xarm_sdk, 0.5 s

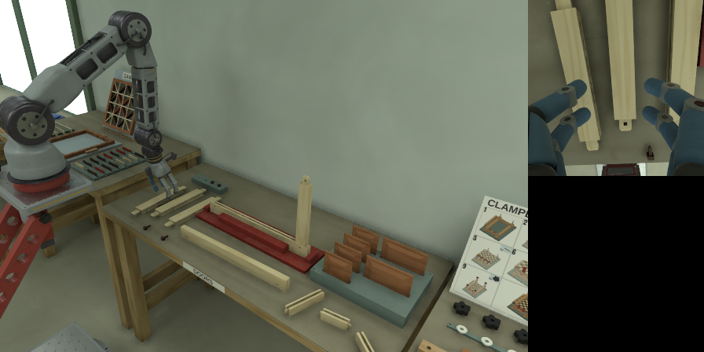R 581 -39 89, 21 2 -98, -5 -100 -3, 64, tips 19 -40 146, 18 40 147, -18 40 147, -18 -40 146. Base. Camera -255 -1232 872, 69 56 -45, 63 -77 1
arm.set_servo_cartesian([581.1, -39.4, 88.9, -178.3, -11.8, -3.3])
arm.set_gripper_position(428)
arm.move_thumb(18.7, -40.0, 146.1)
arm.move_index(18.4, 39.6, 146.6)
arm.move_middle(-18.4, 39.7, 146.6)
arm.move_ring(-18.4, -39.7, 146.3)
base.move(0.0, 0.0, 0.0)

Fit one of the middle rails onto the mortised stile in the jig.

arm.set_servo_cartesian([576.0, 26.1, 57.3, -180.0, 0.2, 3.6])
arm.set_gripper_position(431)
arm.move_thumb(18.7, -40.2, 146.2)
arm.move_index(18.4, 40.7, 146.6)
arm.move_middle(-18.4, 40.0, 146.6)
arm.move_ring(-18.4, -40.0, 146.3)
